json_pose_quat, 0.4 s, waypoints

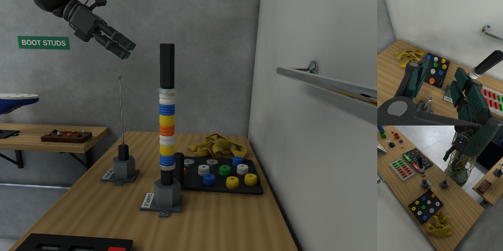R 633 -324 403, 68 -45 -57, -55 -83 0, 55. Base. Camera 302 -1048 404, 59 76 -28, 79 -61 2
{"arm": {"position": [0.633, -0.324, 0.403], "rotation": [0.134, 0.850, -0.255, 0.442], "gripper": 0.055}, "base": [0.000, 0.000, 0.000]}

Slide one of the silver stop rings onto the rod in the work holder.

{"arm": {"position": [0.753, -0.331, 0.308], "rotation": [0.192, 0.809, -0.373, 0.413]}}
